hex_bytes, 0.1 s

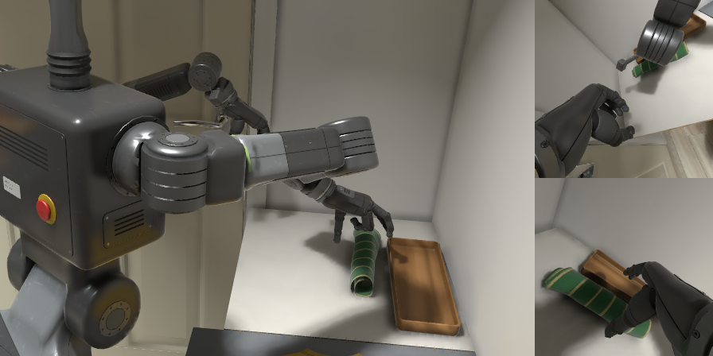R 256 734 1271, 31 95 -4, 94 -31 -12, 96, tips 15 -12 123, 24 106 124, 6 107 126, -10 40 66, -21 39 60. L -11 604 1396, 0 100 0, -99 0 -14, 29, tips 15 -25 124, 21 -68 125, 4 -68 125, -12 -69 122, -27 -71 109. Base. Camera 818, 2 43 90, 100 -5 0

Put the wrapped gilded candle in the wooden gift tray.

7FF80180980080080004080081E80A8007C180C8007E1800800800800800800800800800800800800800B3C800800800800800800800800800800800800800800800800800800
